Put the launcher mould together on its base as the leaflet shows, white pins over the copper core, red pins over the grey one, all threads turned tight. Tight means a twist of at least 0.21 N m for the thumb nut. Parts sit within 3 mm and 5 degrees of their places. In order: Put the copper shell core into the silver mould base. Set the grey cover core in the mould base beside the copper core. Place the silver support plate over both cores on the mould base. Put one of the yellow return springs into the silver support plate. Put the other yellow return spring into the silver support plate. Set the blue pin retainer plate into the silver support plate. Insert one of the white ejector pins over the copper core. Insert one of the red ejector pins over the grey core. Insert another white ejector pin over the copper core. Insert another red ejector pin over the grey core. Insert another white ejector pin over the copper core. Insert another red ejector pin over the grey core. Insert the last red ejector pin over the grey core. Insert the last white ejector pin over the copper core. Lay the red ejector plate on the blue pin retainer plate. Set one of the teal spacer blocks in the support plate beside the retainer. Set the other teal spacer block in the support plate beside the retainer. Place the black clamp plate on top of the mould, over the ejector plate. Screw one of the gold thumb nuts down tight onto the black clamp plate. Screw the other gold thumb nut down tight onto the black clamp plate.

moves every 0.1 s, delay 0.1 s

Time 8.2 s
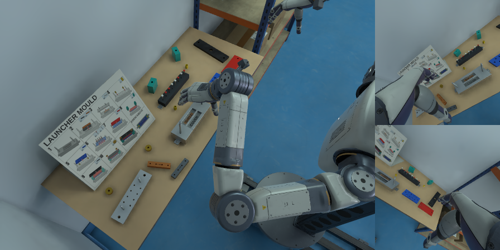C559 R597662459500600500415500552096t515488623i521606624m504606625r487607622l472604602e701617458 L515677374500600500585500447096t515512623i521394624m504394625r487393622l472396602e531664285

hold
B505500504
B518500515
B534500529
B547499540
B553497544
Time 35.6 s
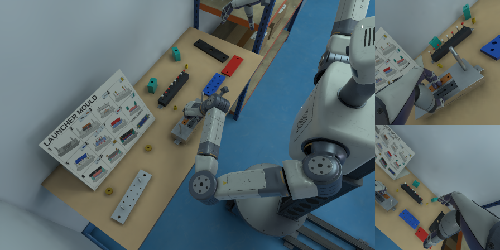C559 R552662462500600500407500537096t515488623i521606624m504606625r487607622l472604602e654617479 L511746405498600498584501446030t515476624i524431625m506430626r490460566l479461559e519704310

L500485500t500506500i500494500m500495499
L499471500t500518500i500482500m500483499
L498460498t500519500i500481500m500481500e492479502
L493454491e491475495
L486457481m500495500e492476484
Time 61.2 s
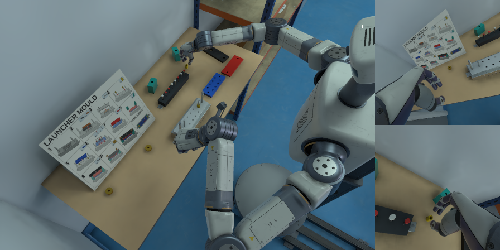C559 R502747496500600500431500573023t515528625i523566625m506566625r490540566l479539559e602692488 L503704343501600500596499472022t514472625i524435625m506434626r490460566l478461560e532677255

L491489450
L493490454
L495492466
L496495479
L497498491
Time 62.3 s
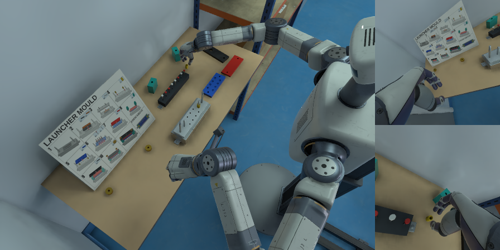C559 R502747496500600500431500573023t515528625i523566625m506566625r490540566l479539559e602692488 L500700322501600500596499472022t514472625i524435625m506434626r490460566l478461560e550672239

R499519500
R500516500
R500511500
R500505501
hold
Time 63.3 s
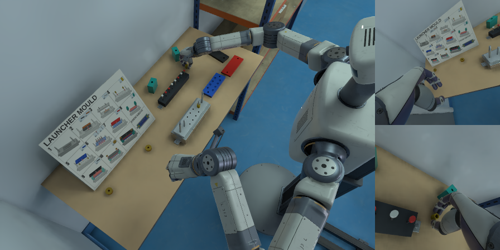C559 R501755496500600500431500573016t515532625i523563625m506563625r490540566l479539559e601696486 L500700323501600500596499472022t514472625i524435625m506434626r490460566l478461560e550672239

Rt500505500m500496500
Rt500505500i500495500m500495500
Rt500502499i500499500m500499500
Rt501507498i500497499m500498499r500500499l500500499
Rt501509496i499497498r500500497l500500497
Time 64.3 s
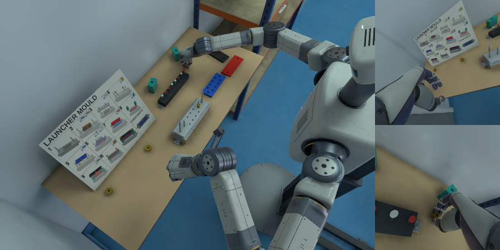C559 R501755496500600500431500573007t515537624i524560625m506559625r490540562l479539556e601696486 L500700323501600500596499472022t514472625i524435625m506434626r490460566l478461560e550672239

R500496499
R500489499
R500478496t501508498r499501498l500501499
R500465490
R499460477e498483504
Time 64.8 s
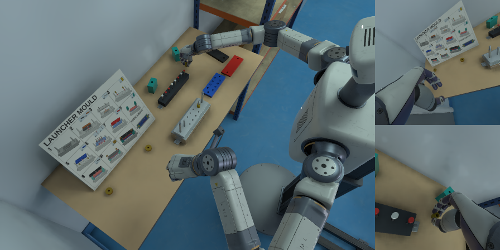C559 R501747494500600500431500573007t515537625i524560625m506559625r490541558l479540553e602693487 L500700323501600500596499472022t514472625i524435625m506434626r490460566l478461560e550672239

R499465463r500501499l500501499
R498475451
R498484445
R498489443 L500500500
R498490442e479500487
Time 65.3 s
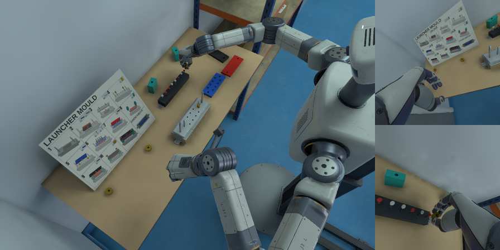C559 R501735471500600500431499573007t515537625i524560625m506559625r490542557l478541552e596690485 L500700322501600500596499472022t514472625i524435625m506434626r490460566l478461560e550672239

R499490442e477500485
R499491442e475499483
R498491442
R498491443
R498491443
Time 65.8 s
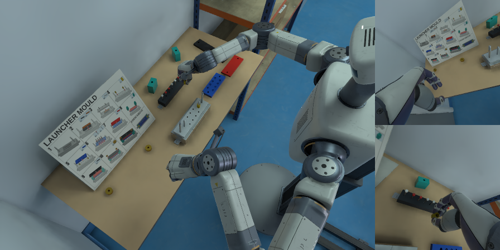C559 R500731445500600500431500573007t515537625i524560625m506559625r490542557l478541552e586690478 L500700323501600500596499472022t514472625i524435625m506434626r490460566l478461560e550672239

R499491442e471499471
R499490442e471496469
R499490442
R498491442e472493464
R498491442e472478465
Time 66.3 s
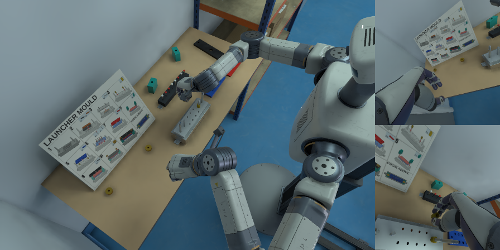C559 R500726416500600500431500573007t515537625i524560625m506559625r490542557l478541552e572690463 L500700323501600500596499472022t514472625i524435625m506434626r490460566l478461560e550672239

R498492448e474468467
R499496457e481472473
R500502472t500508498i499494499m501496499r500501500e488485480
R500509486
R500510496
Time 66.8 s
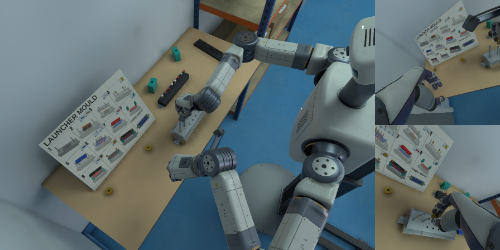C559 R500725394500600500431500573007t515537625i524559626m506559625r490542557l478541552e561679448 L500700322501600500596499472022t514472625i524435625m506434626r490460566l478461560e550672239

hold
hold
R500500500
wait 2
R500501501498500501500
R501503501497500502500
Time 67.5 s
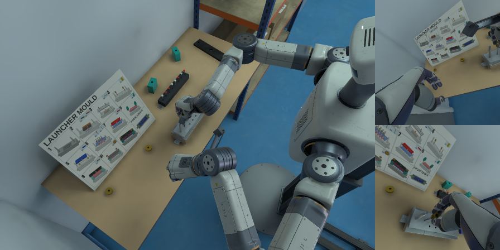C559 R500727394500600500431500573007t514536625i524559626m507559625r490542557l478541552e561681447 L500700323501600500596499472022t514472625i524435625m506434626r490460566l478461560e550672239

R501505501497500502500
R501506500
R500505500
hold
hold
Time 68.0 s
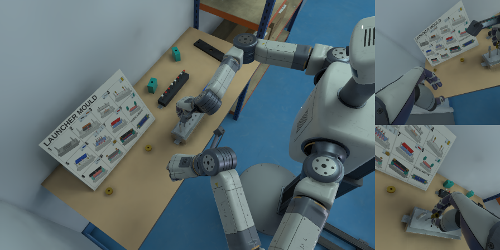C559 R500729394498600497431501573007t514536625i524559626m507559625r490542557l478541552e562683449 L500700323501600500596499472022t514472625i524435625m506434626r490460566l478461560e550672239

hold
R500504500t502509497
R500509500
R500516500
R500519500
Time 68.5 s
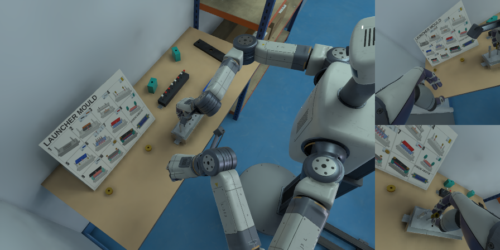C559 R500732394498600497431501573007t515537625i524559626m507559625r490542557l478541552e562685448 L500700322501600500596499472022t514472625i524435625m506434626r490460566l478461560e550672239

R500521500
R500520500
R500516500
R500510500t501506499i499496499m500498499
R500504500t500502500i500499500m500499500
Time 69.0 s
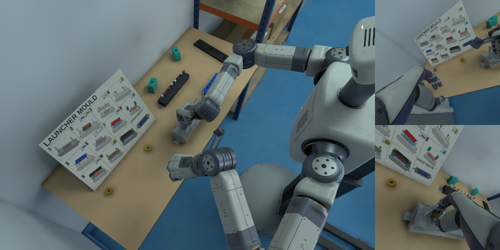C559 R500741394498600497431501573007t515536625i524559626m507559625r490542557l478541552e563689448 L500700323501600500596499472022t514472625i524435625m506434626r490460566l478461560e550672239

Rt500499500i500501500m500501500
Rt500497500i500503500m500503500
Rt500495500i500505500m500505500
Rt500492499i500507499m500508499r500498503l500499503
Rt500495499i500504499m500504500r500498504
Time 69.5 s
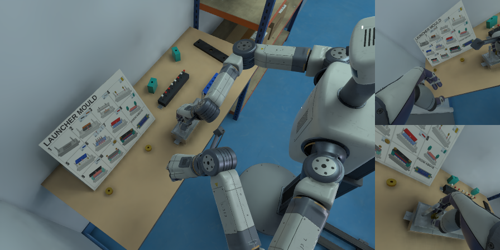C559 R500741394498600497431501573018t515531625i524564626m507564625r490542558l478541553e563690448 L500700323501600500596499472022t514472625i524435625m506434626r490460566l478461560e550672239

Rr500497504
Rr500498503l500500502
Ri500499500r500500502
Rr500500502l500500502
Rr500500502
Rr500500502l500500502
Rm499500500r500501502l501499503
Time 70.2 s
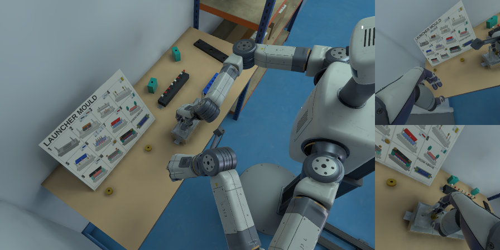C559 R500741394498600497431501573022t515528624i524565625m507566626r490539565l478540558e563689448 L500700323501600500596499472022t514472625i524435625m506434626r490460566l478461560e550672239

R500497500l501499502
R500491500e499491502
R500478500
R500464501
R504455506500499500500t500488500i500513500m500512500
R508452516t500476500i500524500m500523500e505467520
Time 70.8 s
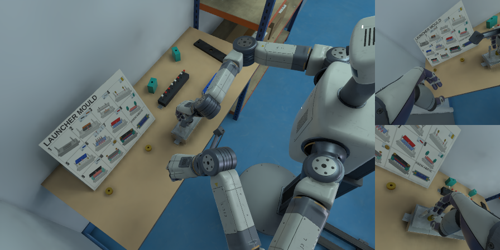C559 R500731394498600497431501573023t515528624i524565625m506566626r490540566l479539559e562683450 L500700322501600500596499472022t514472625i524435625m506434626r490460566l478461560e550672239

R515461529500497500500e513465532
R521475540501495500500e523476542
R526491548501494499500e532490548
R527500551501495499500
R527505551500495499500
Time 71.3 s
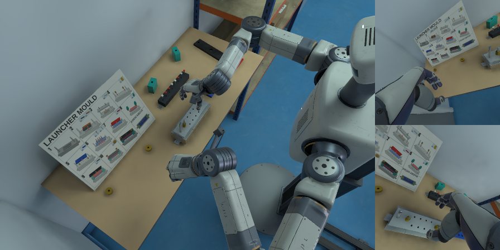C559 R508717409497600497427500568069t515505624i524589625m506588626r490540566l479539559e570673465 L500700322501600500596499472022t514472625i524435625m506434626r490460566l478461560e550672239

R526505550500495499500
R527506550501494499500e550500541
R527506550501494499500e552499536
R527506551501495499500e555504532
R527506551501495499500
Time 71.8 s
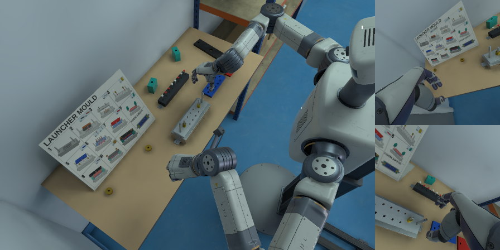C559 R521720435499600498421500561070t515504624i524589625m506589626r490540566l479539559e593673487 L500700323501600500596499472022t514472625i524435625m506434626r490460566l478461560e550672239

R527509549501494499500
R526515548501494499500
R522526542501495500500
R517539532500497500500
R511548520
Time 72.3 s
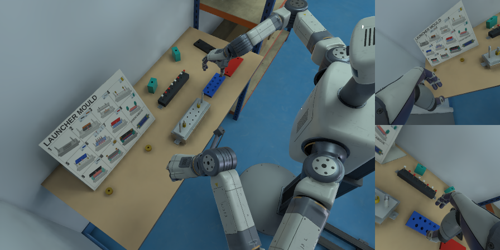C559 R534726459500600500415500553070t515504624i524589625m506589626r490540566l479539559e622676497 L500700323501600500596499472022t514472625i524435625m506434626r490460566l478461560e550672239

R505550510e508512500
R502542503
R500529501
R500517500
hold
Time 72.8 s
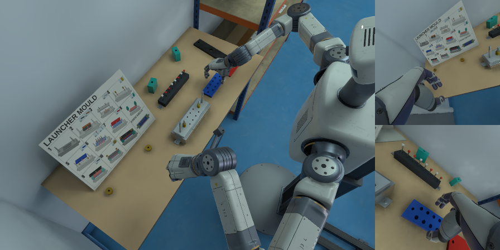C559 R537748465500600500415501552070t515504624i524589625m506589626r490540566l479539559e627683498 L500700323501600500596499472022t514472625i524435625m506434626r490460566l478461560e550672239

hold
hold
R500504499
R500508499
R501514500
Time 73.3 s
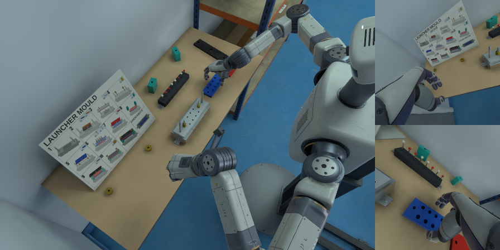C559 R537751465500600500415500552070t515504624i524589625m506589626r490540566l479539559e626684497 L500700322501600500596499472022t514472625i524435625m506434626r490460566l478461560e550672239

R500516500
R500515500
R500510500
hold
hold
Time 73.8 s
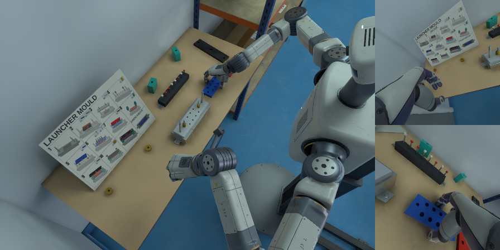C559 R537757465500600500415500552070t515504624i524589625m506589626r490540566l479539559e626686497 L500700323501600500596499472022t514472625i524435625m506434626r490460566l478461560e550672239

hold
Rt500513500i500487500m500488500
hold
Rt500503500i500499500m500499499
Rt501509500i499498500m500498499r500500499l500500499
Rt502520497i499493499m500493498r500500497l500500497
